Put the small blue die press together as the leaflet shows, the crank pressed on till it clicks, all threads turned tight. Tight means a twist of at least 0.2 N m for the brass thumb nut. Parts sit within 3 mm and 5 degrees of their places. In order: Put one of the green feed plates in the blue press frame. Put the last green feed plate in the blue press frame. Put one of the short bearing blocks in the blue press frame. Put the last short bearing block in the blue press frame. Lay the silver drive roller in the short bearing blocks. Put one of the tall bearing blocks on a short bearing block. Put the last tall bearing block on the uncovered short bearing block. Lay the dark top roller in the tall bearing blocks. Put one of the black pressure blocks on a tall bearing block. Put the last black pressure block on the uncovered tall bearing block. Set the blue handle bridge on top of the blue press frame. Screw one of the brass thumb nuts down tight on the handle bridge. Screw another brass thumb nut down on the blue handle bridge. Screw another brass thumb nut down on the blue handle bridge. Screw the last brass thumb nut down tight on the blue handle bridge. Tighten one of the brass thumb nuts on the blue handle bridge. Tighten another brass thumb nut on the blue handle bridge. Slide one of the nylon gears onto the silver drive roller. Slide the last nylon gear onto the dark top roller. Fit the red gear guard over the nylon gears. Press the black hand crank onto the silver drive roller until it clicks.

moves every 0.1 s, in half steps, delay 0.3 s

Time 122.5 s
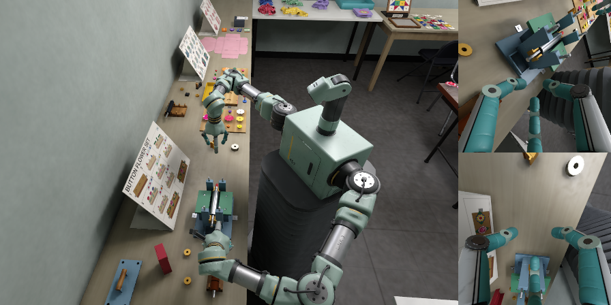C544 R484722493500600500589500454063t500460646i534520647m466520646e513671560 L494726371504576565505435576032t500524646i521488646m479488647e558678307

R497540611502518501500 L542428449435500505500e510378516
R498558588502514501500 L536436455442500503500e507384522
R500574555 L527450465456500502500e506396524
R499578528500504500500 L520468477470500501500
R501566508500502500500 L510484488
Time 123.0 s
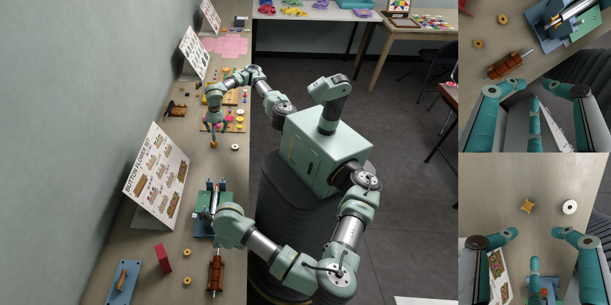C544 R483730521500600500581500442063t500460646i534520647m466520646e536673569 L503710358500598517507483598032t500524646i521488646m479488647e561651308

R501548498
R504524498 L504496498
R504508498
hold
hold
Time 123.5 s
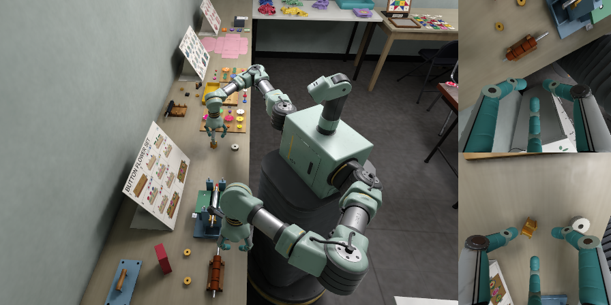C544 R482745526500600500579500439063t500460646i534520647m466520646e537673569 L506705353500600500506500600032t500524646i521488646m479488647e562644310

hold
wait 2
R501496498
hold
R501496498
hold
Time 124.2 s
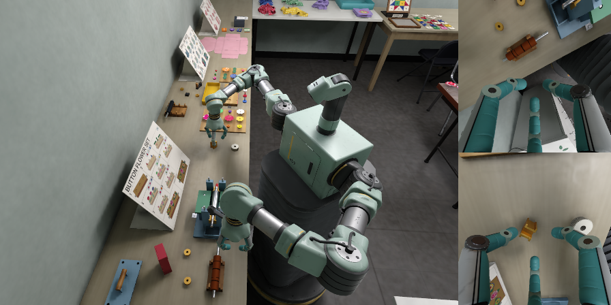C544 R482745526500600500579500439063t500460646i534520647m466520646e537673569 L506704353500600500507500600032t500524646i521488646m479488647e562644310

hold
Rt500498500i492495502m508495502
Ri493495502m507496502
Ri492495502m508495502
Ri490494500m510494500
Ri489494499m511494499
Ri489494498m511493498
hold
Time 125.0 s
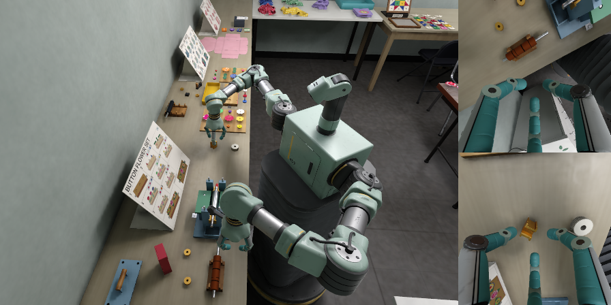C544 R482745526500600500579500439052t500459646i526515649m474515649e537673569 L506704353500600500507500600032t500524646i521488646m479488647e562644310

hold
hold
R501516498m501500500
R503536500502498501500
R503550500
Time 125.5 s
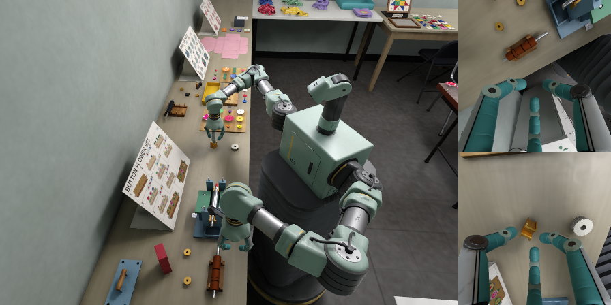C544 R482745526500600500579500439036t500459646i516509647m484509647e537673569 L506704353500600500507500600032t500524646i521488646m479488647e562644310

R503548500
R501536498500500500500e485508495
R503522500e488510495
R503508500
hold
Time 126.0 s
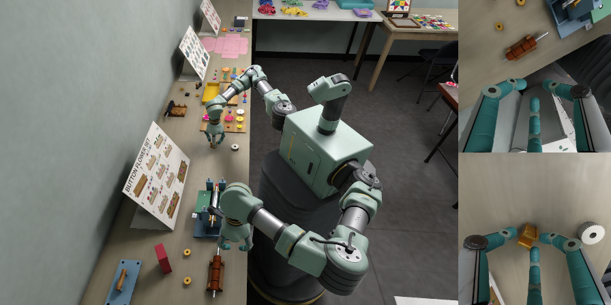C544 R482755526500600500580500440035t500459646i515509647m485509647e534674568 L506704353500600500507500600032t500524646i521488646m479488647e562644310

hold
Rt500504500i496498500m504498500
R501498498i495497500m505497500
Rt500504500
Rt500504500i495497499m505497499
Rt500505500i495497499m505497499
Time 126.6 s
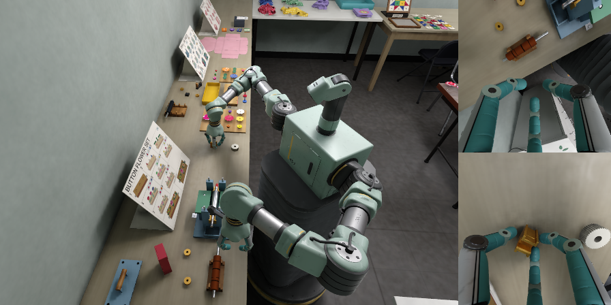C544 R482756526500600500580500440032t500460646i514508647m486508647e534675568 L506704353500600500507500600032t500524646i521488646m479488647e562644310

Ri495497500m505497500
Rt500504500m502499500
Rt500505500i496497500m499500500
Rt500504499i495497497m505497497
Rt500507498i491494493m510494493
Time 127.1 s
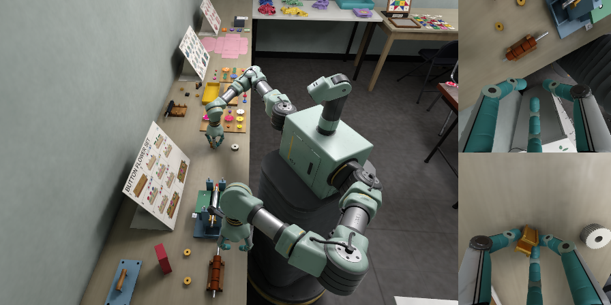C544 R482756526500600500580500440018t500466646i508505647m493505647e534675568 L506704353500600500507500600032t500524646i521488646m479488647e562644310

Rt500510496i487492490m515491490
Rt500511496m513492491
Ri487492491m514492492
hold
Rt500511497m513492492
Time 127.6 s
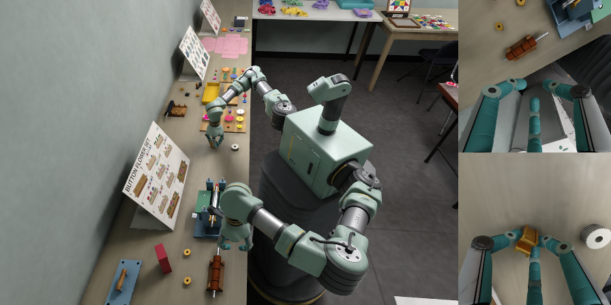C544 R482756526500600500580500440014t500468646i506503646m494503645e534675568 L506704353500600500507500600032t500524646i521488646m479488647e562644310

hold
R503492500t500514495i483491488m517490488
R501474496500498500500t500524490i473485477m527485477
R498452487500494500500t500532485i466481467m533481467
R484442457500478503500i466481466m533481466
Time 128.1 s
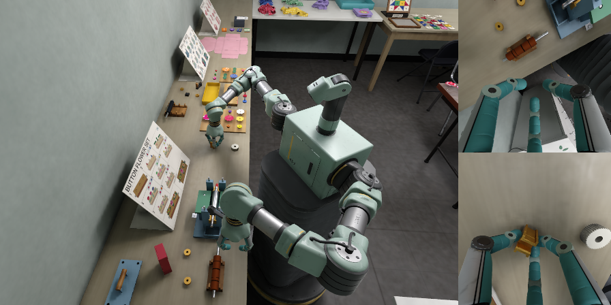C544 R482756526500600500580500440014t500468646i506503646m495503646e534675568 L506704353500600500507500600032t500524646i521488646m479488647e562644310

R469442426502462504500t500531485
R457448400502448504500
R452452390502444504500
R453456386502442504500
R456456385502440504500
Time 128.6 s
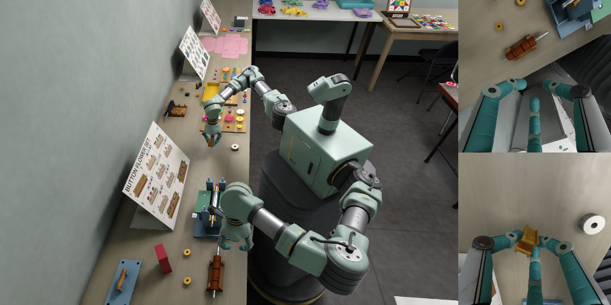C544 R477746515498600501590502457012t500470646i505503646m496503645e525674566 L506704353500600500506500600032t500524646i521488646m479488647e562644310

R462454385500440506500
R466452386499440507500
R474452383499438507500e408482426 Le495502503
R480452380498438506500
R488452379499438504500
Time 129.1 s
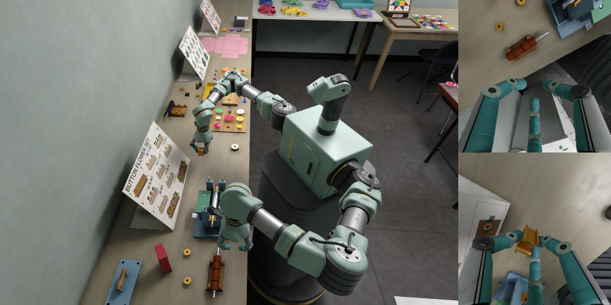C544 R467737490495600500600505501012t500470646i505503646m496503645e503673552 L506704353500600500507500600032t500524646i521488646m479488647e562644310

R496452380498438506500
R505452380498438506500
R513454381496438505500
R521454381496440505500
R528454382496440505500
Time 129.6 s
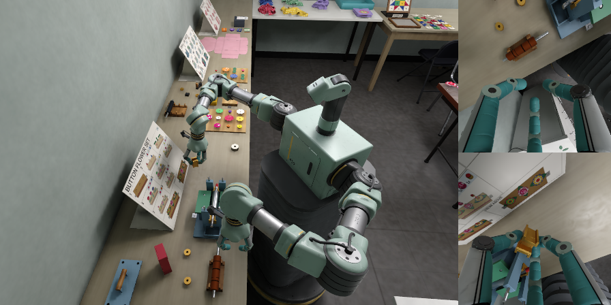C544 R464727463492600495587510548012t500470646i505503646m496503645e485668534 L506704353500600500507500600032t500524646i521488646m479488647e562644310

R538454382496442505500
R544456385496442505500e462464401
R550456387495444503500
R551458388496444502500
R553458390496444502500
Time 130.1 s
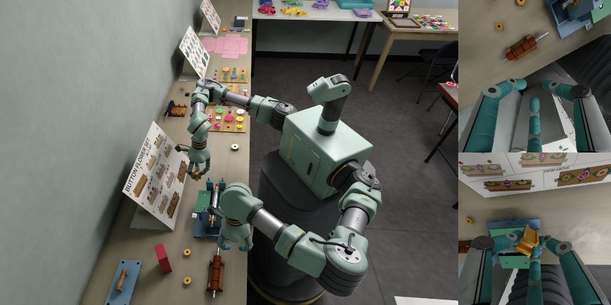C544 R470718436492599489557513581012t500470646i505503646m496504645e474662513 L506704353500600500507500600032t500524646i521488646m479488647e562644310

R552462391496446502500
R547482403494452500500
R539506418494460500500
R526532448497474500500
R514546475497486500500
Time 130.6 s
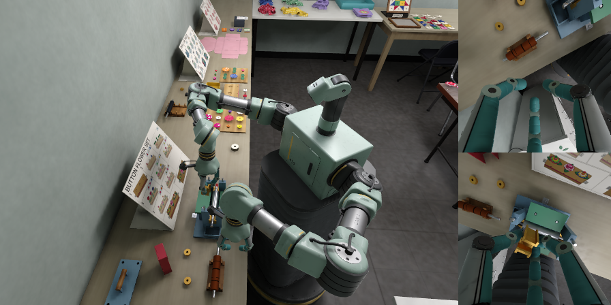C544 R480710414496599485521516596012t500470646i505503646m496504645e470656494 L506704353500600500507500600032t500524646i521488646m479488647e562644310

R505546497
R503538503
R503520503
hold
hold
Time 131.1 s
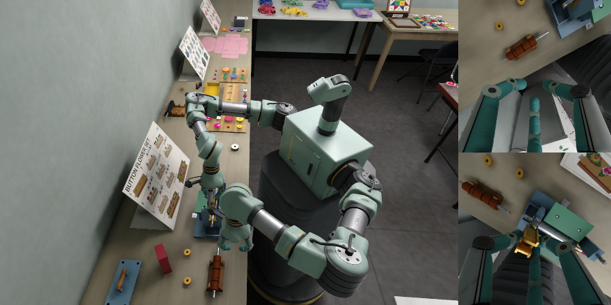C544 R485719405499598482506518598012t500470646i505503646m496504645e468661483 L506704353500600500507500600032t500524646i521488646m479488647e562644310

hold
hold
hold
R502498504
hold
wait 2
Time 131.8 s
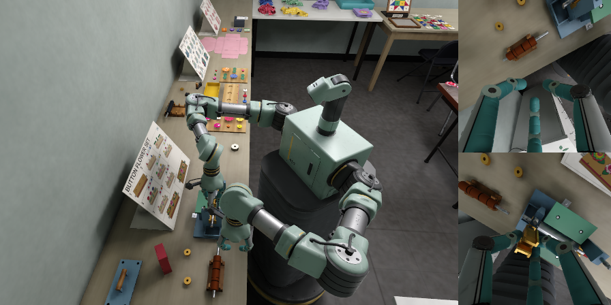C544 R485721405499598482506518598012t500470646i505503646m496504645e468662484 L506704353500600500507500600032t500524646i521488646m479488647e562644310

R502496501
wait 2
R502496501498504499500
R500498500500506497500
R500500500
R500504500
R502506501
R503506500
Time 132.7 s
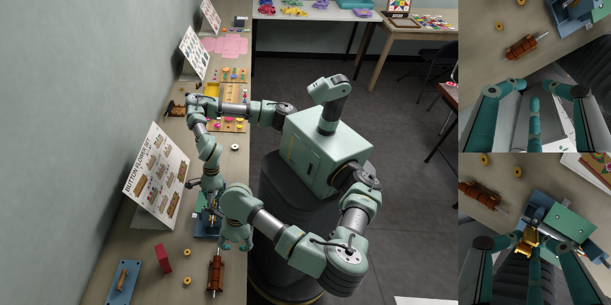C544 R484721405499598482508518598012t500470646i505503646m496504645e468662484 L506704353500600500507500600032t500524646i521488646m479488647e562644310

R504502498
R504500495
R501500496503500500500
R501500496506500500500
R501502496517500499500
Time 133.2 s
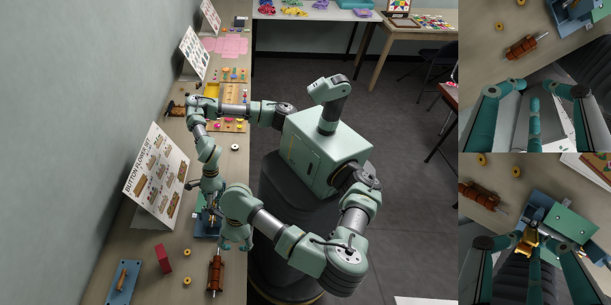C544 R484723405500598482509518598012t500470646i505503646m496504645e468663483 L506704353500600500507500600032t500524646i521488646m479488647e562644310

R502502494524500500500
R502504494525500498500m533480467
R504506495520500499500
hold
hold
